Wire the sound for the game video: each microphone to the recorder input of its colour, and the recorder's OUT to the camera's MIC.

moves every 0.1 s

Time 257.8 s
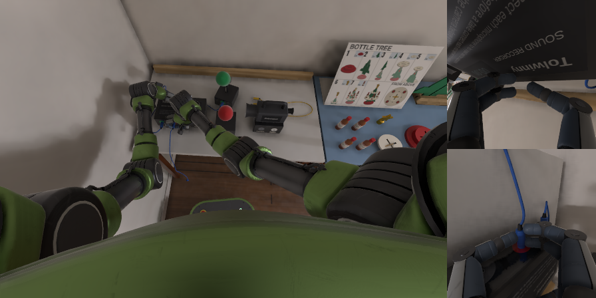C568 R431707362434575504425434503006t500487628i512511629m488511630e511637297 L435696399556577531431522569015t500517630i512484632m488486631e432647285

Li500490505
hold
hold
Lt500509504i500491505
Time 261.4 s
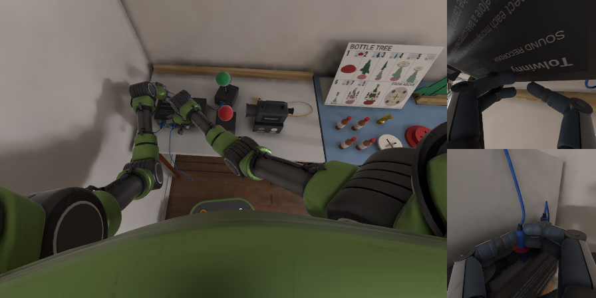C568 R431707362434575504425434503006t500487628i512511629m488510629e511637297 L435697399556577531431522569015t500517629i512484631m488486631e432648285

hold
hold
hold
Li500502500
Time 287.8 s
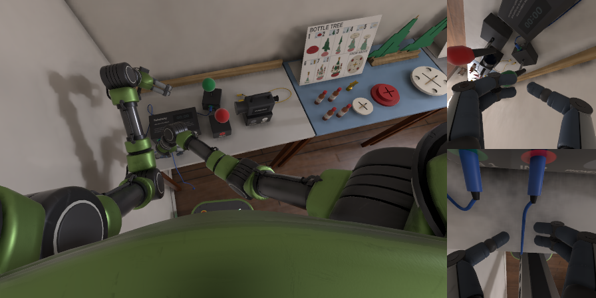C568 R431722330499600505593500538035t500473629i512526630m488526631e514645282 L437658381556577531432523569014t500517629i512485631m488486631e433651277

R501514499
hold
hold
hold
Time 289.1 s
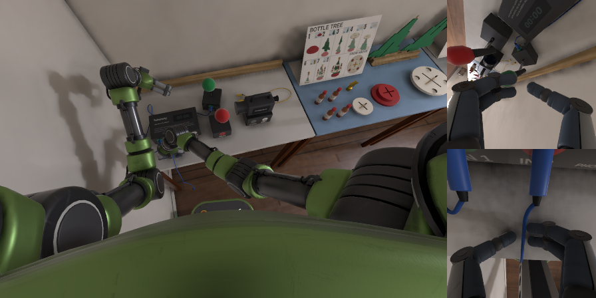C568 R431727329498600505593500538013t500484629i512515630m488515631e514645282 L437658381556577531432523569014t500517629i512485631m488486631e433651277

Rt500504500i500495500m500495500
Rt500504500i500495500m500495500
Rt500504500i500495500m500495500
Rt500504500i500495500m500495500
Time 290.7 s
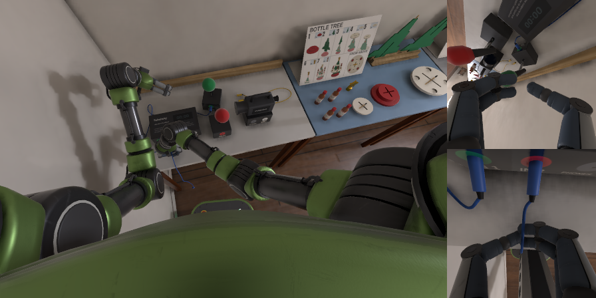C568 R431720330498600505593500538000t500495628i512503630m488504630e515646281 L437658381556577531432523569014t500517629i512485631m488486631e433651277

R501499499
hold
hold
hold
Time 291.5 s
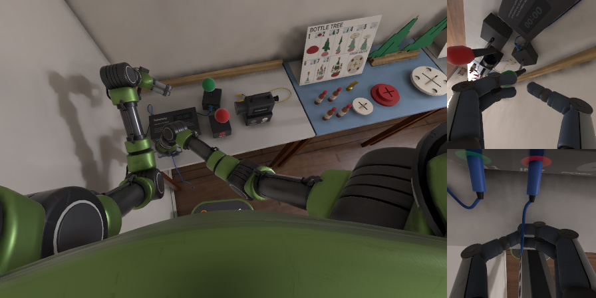C568 R431720329498600505593500538000t500495628i512503630m488504630e515646281 L437658381556577531432523569014t500517629i512485631m488486631e433651277

hold
hold
hold
hold
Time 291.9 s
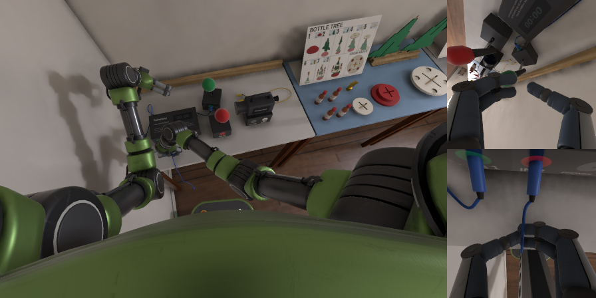C568 R431720329498600505593500538000t500495628i512503630m488504630e515646281 L437658381556577531432523569014t500517629i512485631m488486631e433651277

hold
hold
hold
hold
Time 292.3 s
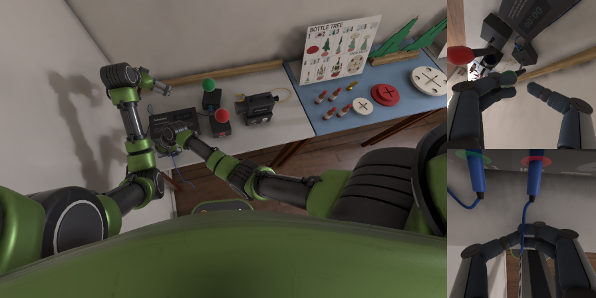C568 R431720329498600505593500538000t500495628i512503630m488504630e515646281 L437658381556577531432523569014t500517629i512485631m488486631e433651277

hold
hold
hold
R505497500501496499500
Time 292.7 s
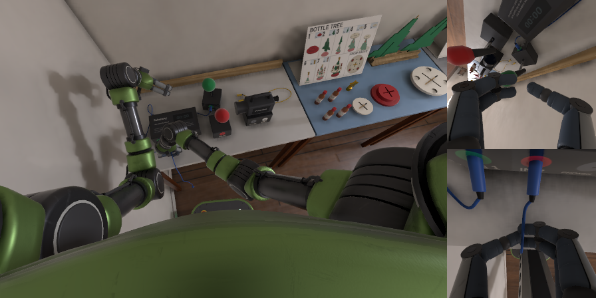C568 R431720329498600505593500538000t500495628i512503630m488504630e515646281 L437658381556577531432523569014t500517629i512485631m488486631e433651277

R509494500502492499500
R515491501504488498500
R519489501505485497500
R523488501506482496500
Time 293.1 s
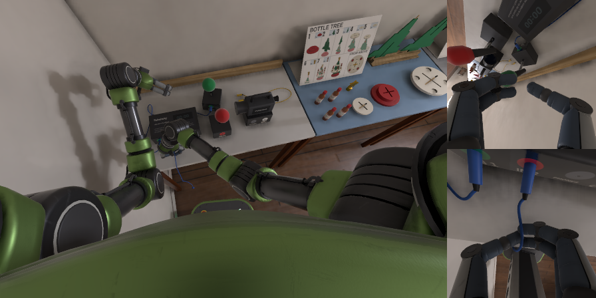C568 R436717330500600509587496550000t500494628i512503630m488504630e517647280 L437658381557577530432523569014t500517629i512485631m488486631e433651277

R525487501506481496500
R527487501506481496500
R528487500507481496500
R530487499507481496500m500498499
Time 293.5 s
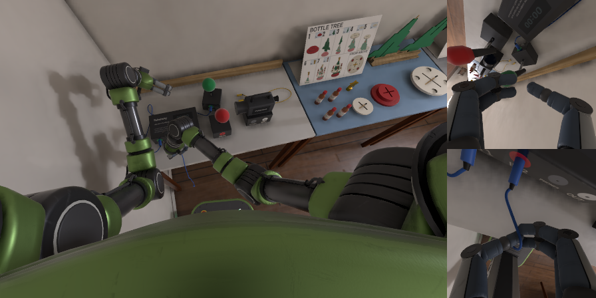C568 R443714331501599515575489565000t500494628i512503630m488504630e522649278 L437658381557577530432523569014t500517629i512485631m488486631e433651277

R532488497508481497500
R535488496509482498500
R538489495509482498500t500503498
R541488494510483499500
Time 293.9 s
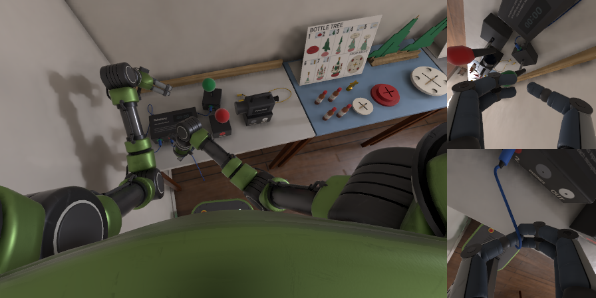C568 R455710330499596526558479579000t500494629i512503630m488503630e529653272 L437658381557577530432523569014t500517629i512485631m488486631e433651277

R543487493511483500500
R545486493512484500500
R547485494513485500500
R548484496513487500500
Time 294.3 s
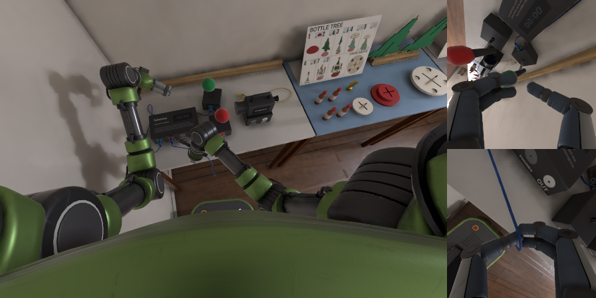C568 R469705329493592538543468585000t500494629i512503630m488503630e540656263 L437658381557577530432523569014t500517629i512485631m488486631e433651277

R548484497512488500500
R547484501511490500500
R547484503510491499500
R546485505510492499500
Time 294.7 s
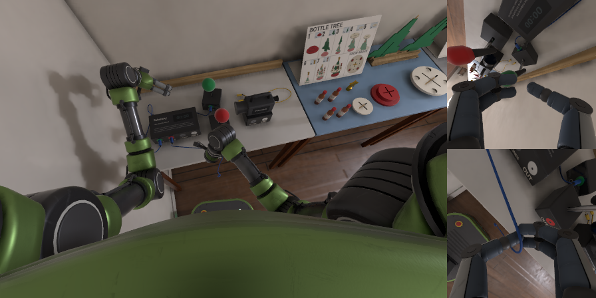C568 R484700330488587548533458584000t500494628i512503630m488503630e550657253 L437658381557577530432523569014t500517629i512485631m488486631e433651277

R547485507509492498500
R546486508509493497500
R546487508508494497500
R545489507507494496500
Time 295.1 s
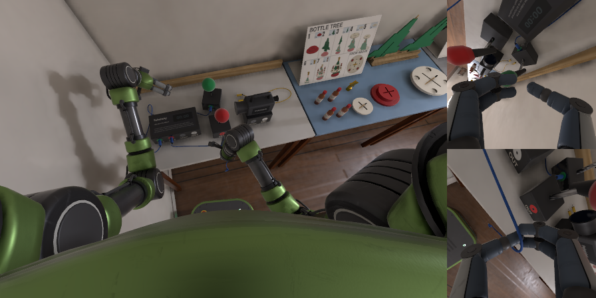C568 R499696333486582555525449582000t500494628i512503630m488503630e555656245 L437658381556577531432523569014t500517629i512485631m488486631e433651277

R545489507506495496500
R539491505505496496500
R531493503504497497500
R520496501
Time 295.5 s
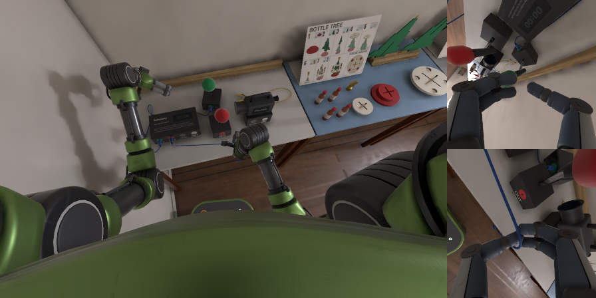C568 R511693335486580559519444581000t500494628i512503630m488503630e557656239 L437658382556577531432523569014t500517629i512485631m488486631e433651277

R510497500501499499500
hold
hold
Rm500498499
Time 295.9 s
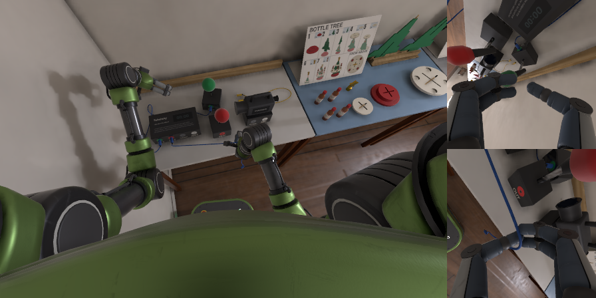C568 R512693335486579559518443580000t500494628i512503630m488503630e557656238 L437658382556577531432523569014t500517629i512485631m488486631e433651277

hold
hold
hold
hold
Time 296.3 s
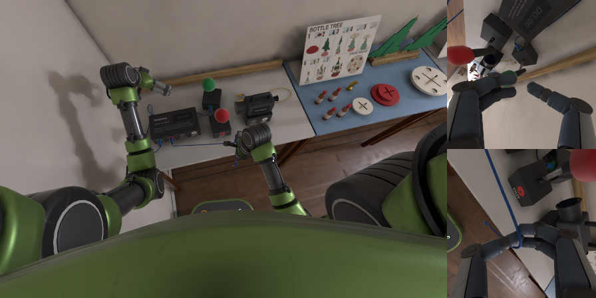C568 R512693335486579559518443580000t500494628i512503630m488503630e557656239 L437658382556577531432523569014t500517629i512485631m488486631e433651277

hold
hold
hold
hold
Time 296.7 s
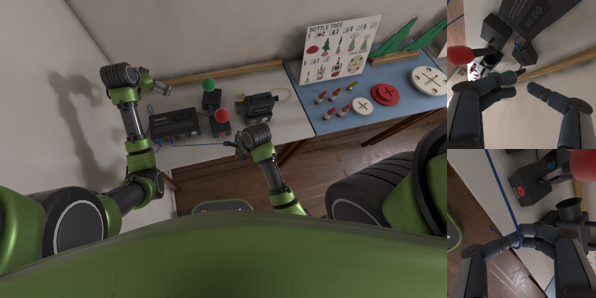C568 R512693335486579559518443580000t500494628i512503630m488503630e557656239 L437658382556577531432523569014t500517629i512485631m488486631e433651277

hold
hold
hold
hold
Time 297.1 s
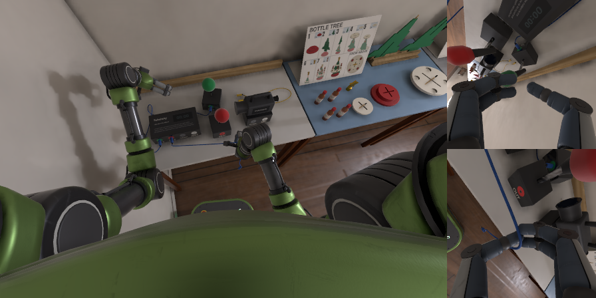C568 R512693335486579559518443580000t500494628i512503630m488503630e557656239 L437658382556577531432523569014t500517629i512485631m488486631e433651277

hold
hold
hold
hold
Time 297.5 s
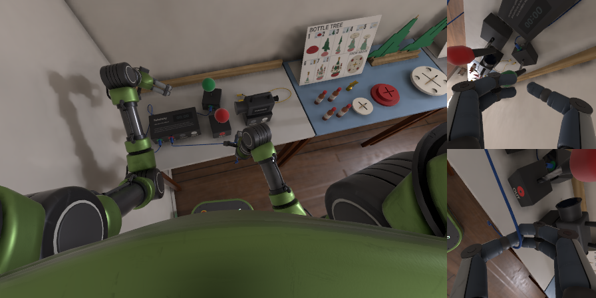C568 R512693335486579559518443580000t500494628i512503630m488503630e557656239 L437658382556577531432523569014t500517629i512485631m488486631e433651277

hold
hold
hold
hold
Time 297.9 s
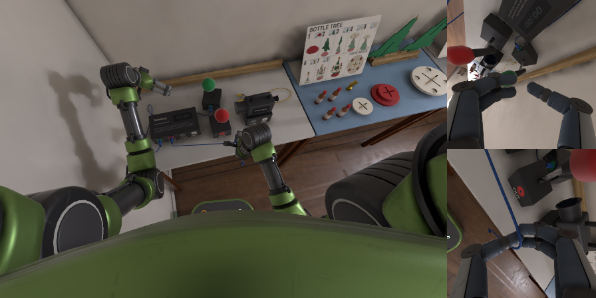C568 R512693335486579559518443580000t500494628i512503630m488503630e557656239 L437658382556577531432523569014t500517629i512485631m488486631e433651277

hold
hold
hold
hold
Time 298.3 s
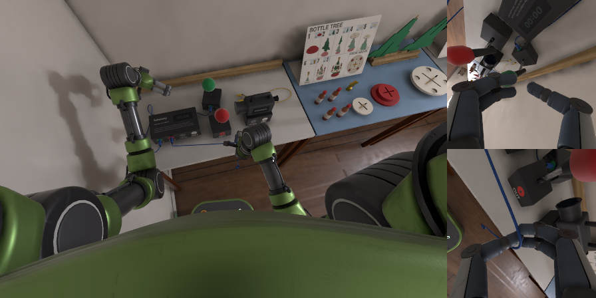C568 R512693335486579559518443580000t500494628i512503630m488503630e557656239 L437658382556577531432523569014t500517629i512485631m488486631e433651277

hold
hold
hold
hold
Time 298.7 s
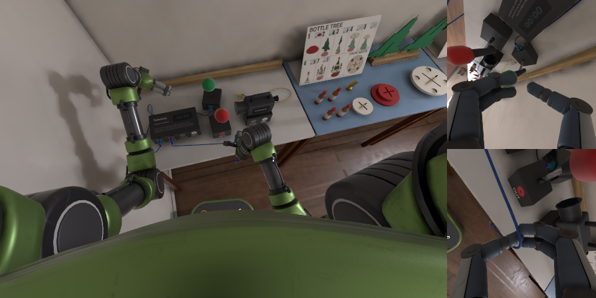C568 R512693335486579559518443580000t500494628i512503630m488503630e557656239 L437658382556577531432523569014t500517629i512485631m488486631e433651277

hold
hold
hold
hold
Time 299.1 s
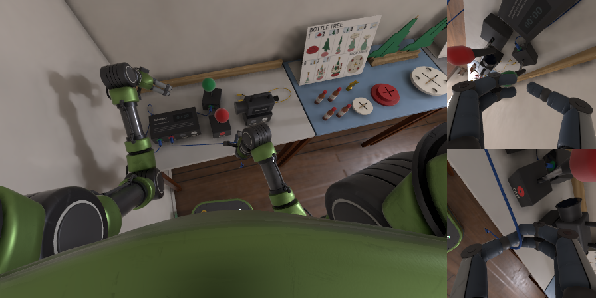C568 R512693335486579559518443580000t500494628i512503630m488503630e557656239 L437658382556577531432523569014t500517629i512485631m488486631e433651277

hold
hold
hold
hold
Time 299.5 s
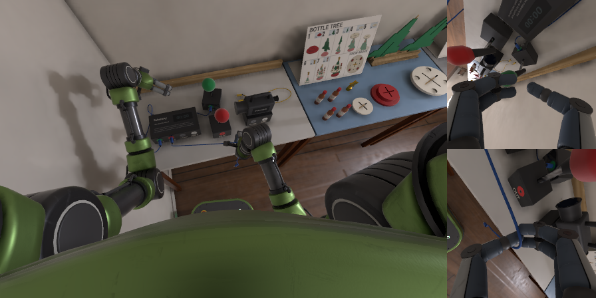C568 R512693335486579559518443580000t500494628i512503630m488503630e557656239 L437658382556577531432523569014t500517629i512485631m488486631e433651277

hold
hold
hold
hold
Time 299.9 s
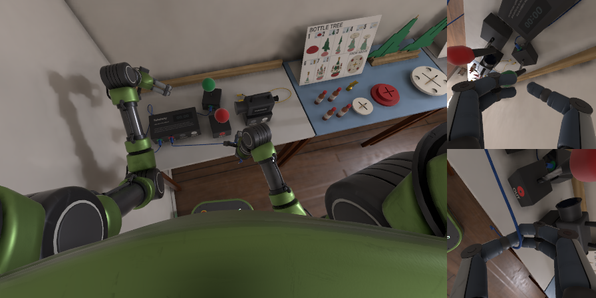C568 R512693335486579559518443580000t500494628i512503630m488503630e557656239 L437658382556577531432523569014t500517629i512485631m488486631e433651277

hold
hold
hold
hold
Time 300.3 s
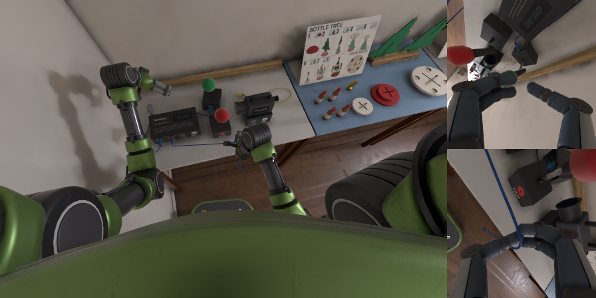C568 R512693335486579559518443580000t500494628i512503630m488503630e557656239 L437658382556577531432523569014t500517629i512485631m488486631e433651277

hold
hold
hold
hold
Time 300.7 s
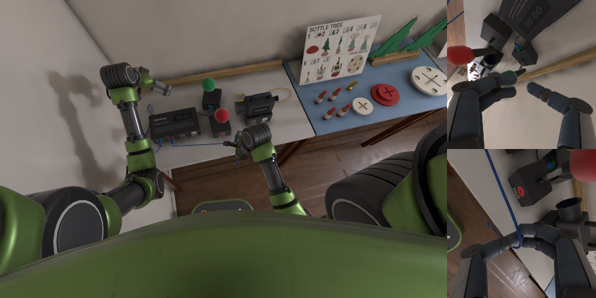C568 R512693335486579559518443580000t500494628i512503630m488503630e557656239 L437658382556577531432523569014t500517629i512485631m488486631e433651277

hold
hold
hold
hold
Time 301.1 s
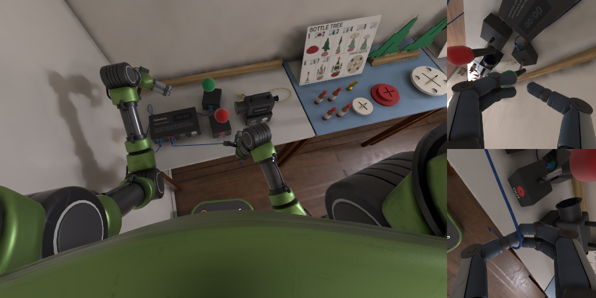C568 R512693335486579559518443580000t500494628i512503630m488503630e557656239 L437658382556577531432523569014t500517629i512485631m488486631e433651277

hold
hold
hold
hold
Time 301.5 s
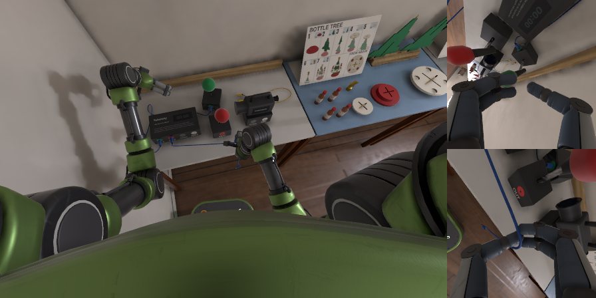C568 R512693335486579559518443580000t500494628i512503630m488503630e557656239 L437658382556577531432523569014t500517629i512485631m488486631e433651277

hold
hold
hold
hold
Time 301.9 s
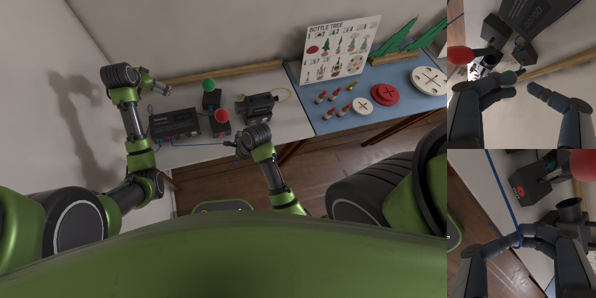C568 R512693335486579559518443580000t500494628i512503630m488503630e557656239 L437658382556577531432523569014t500517629i512485631m488486631e433651277

hold
hold
hold
hold
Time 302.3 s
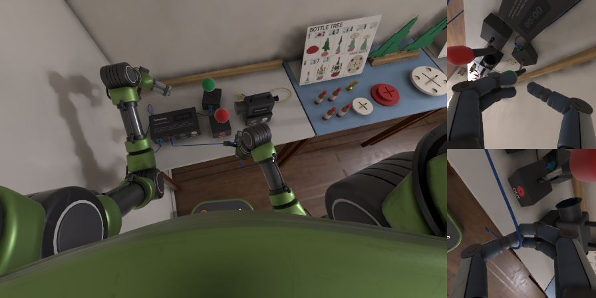C568 R512693335486579559518443580000t500494628i512503630m488503630e557656239 L437658382556577531432523569014t500517629i512485631m488486631e433651277

hold
hold
hold
hold
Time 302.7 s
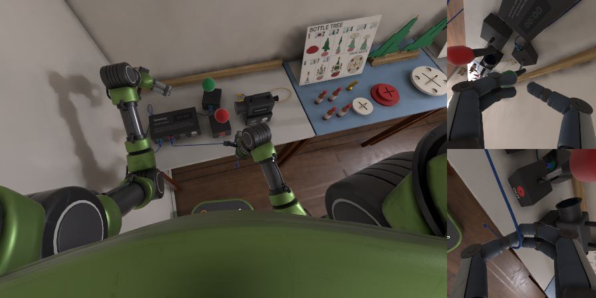C568 R512693335486579559518443580000t500494628i512503630m488503630e557656239 L437658382556577531432523569014t500517629i512485631m488486631e433651277

hold
hold
hold
hold
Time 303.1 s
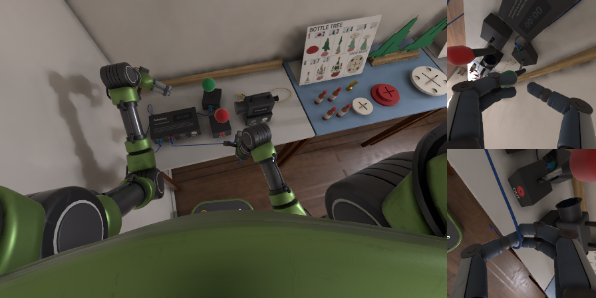C568 R512693335486579559518443580000t500494628i512503630m488503630e557656239 L437658382556577531432523569014t500517629i512485631m488486631e433651277

hold
hold
hold
hold
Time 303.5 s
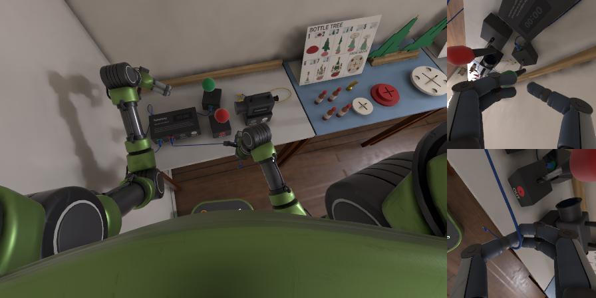C568 R512693335486579559518443580000t500494628i512503630m488503630e557656239 L437658382556577531432523569014t500517629i512485631m488486631e433651277

hold
hold
hold
hold
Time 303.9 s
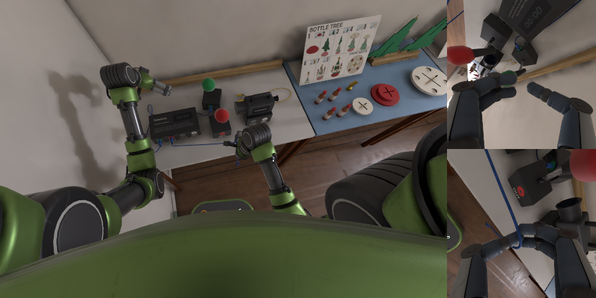C568 R512693335486579559518443580000t500494628i512503630m488503630e557656239 L437658382556577531432523569014t500517629i512485631m488486631e433651277

hold
hold
hold
hold
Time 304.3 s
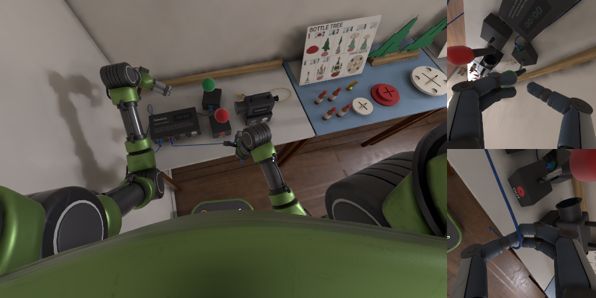C568 R512693335486579559518443580000t500494628i512503630m488503630e557656239 L437658382556577531432523569014t500517629i512485631m488486631e433651277

hold
hold
hold
R507498500501500499500
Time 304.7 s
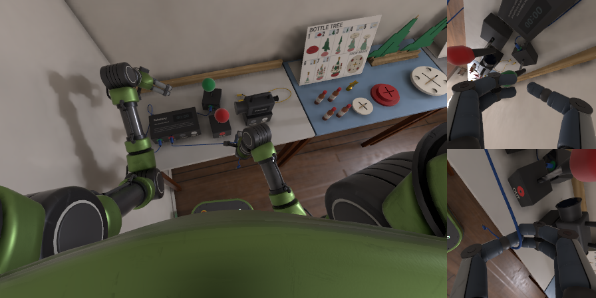C568 R512693335486579559518443580000t500494628i512503630m488503630e557656239 L437658382556577531432523569014t500517629i512485631m488486631e433651277

R515496502503500499500
R526494503505499498500
R534491504506499497500
R539490504507499496500
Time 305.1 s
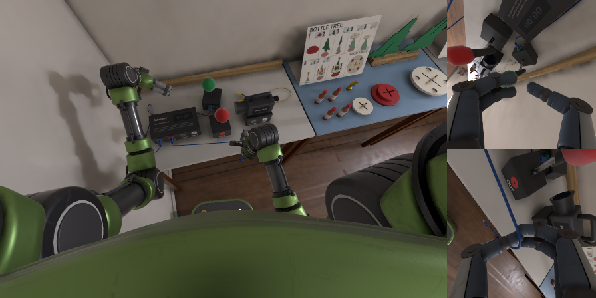C568 R519691336487577562516440578000t500494628i512503630m488503630e556655235 L437658381556577530432523569014t500517629i512485631m488486631e433651277

R540489504507499495500
R540489504506499494500
R540488504506499494500
R540488504506499494500
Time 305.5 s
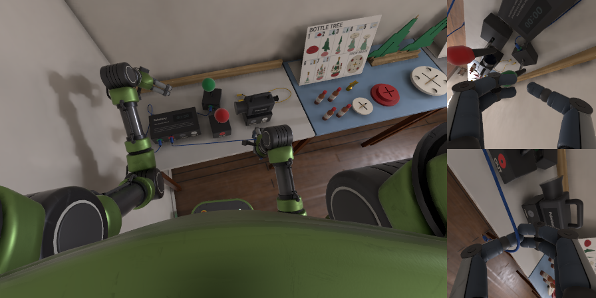C568 R532688338491573568512433574000t500494628i512503630m488503630e554654231 L437658382556577531432523569014t500517629i512485631m488486631e433651277

R540489504505499494500
R539488505505500494500
R540489506504500494500
R540489508503499494500
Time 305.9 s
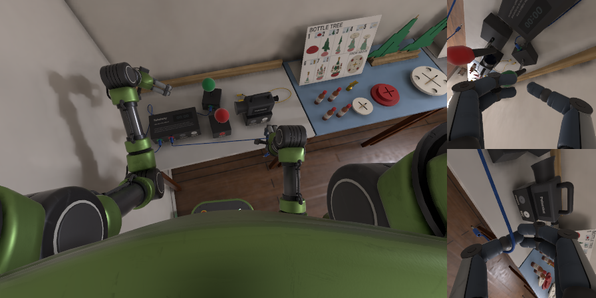C568 R546684341495570572506429570000t500494628i512503630m488503630e550654229 L437658382556577531432523569014t500517629i512485631m488486631e433651277

R540490510503499494500
R540492512502498494500
R539494514501497495500
R538497517500496496500
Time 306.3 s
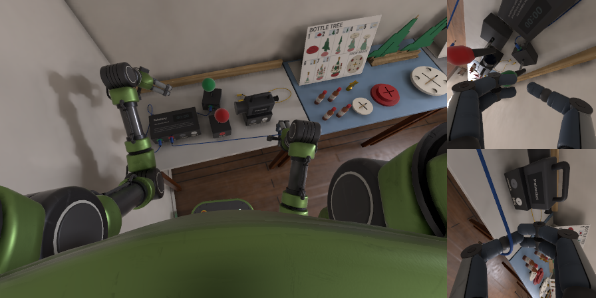C568 R559681345497568573500427568000t500495628i512503630m488503630e547655234 L437658382556577531432523569014t500517629i512485631m488486631e433651277

R537498520500495497500
R535501524499493498500
R533502526499492499500
R527501523499493500500
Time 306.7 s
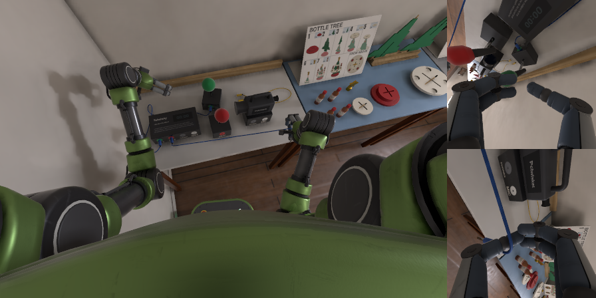C568 R570682353493569572493428569000t500495628i512503630m488503630e547657245 L437658382556577531432523569014t500517629i512485631m488486631e433651277

R521500517499494500500
R513499510
hold
hold
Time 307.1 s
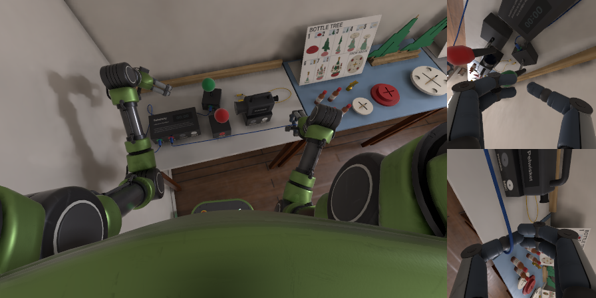C568 R574682357490569571490428569000t500495628i512503630m488503630e549657252 L436658381556577531432523569014t500517629i512485631m488486631e433651277

hold
hold
hold
hold
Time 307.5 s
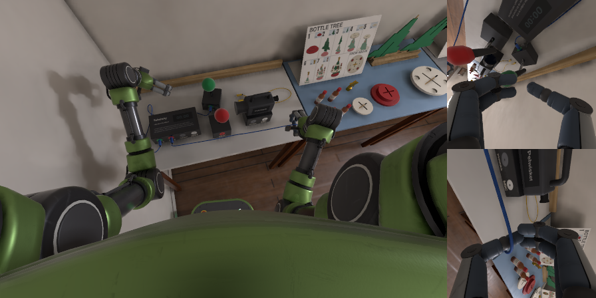C568 R574682357490570571490428569000t500495628i512503630m488503630e549657252 L437658381556577531432523569014t500517629i512485631m488486631e433651277

hold
hold
hold
hold
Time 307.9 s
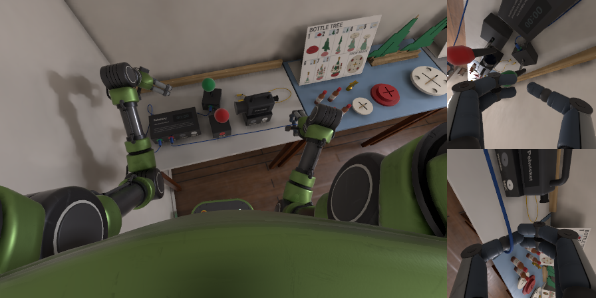C568 R574682357490570571490428569000t500495628i512503630m488503630e549657252 L437658381556577531432523569014t500517629i512485631m488486631e433651277

hold
hold
hold
hold
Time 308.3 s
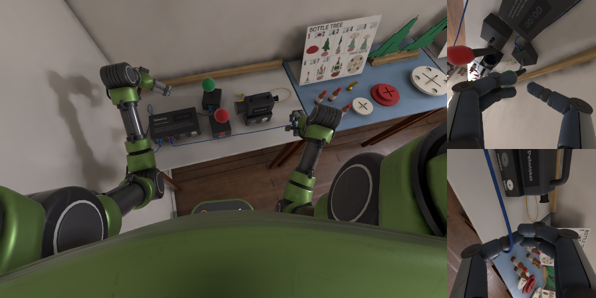C568 R574682357490570571490428569000t500495628i512503630m488503630e549657252 L437658381556577531432523569014t500517629i512485631m488486631e433651277

hold
hold
hold
hold
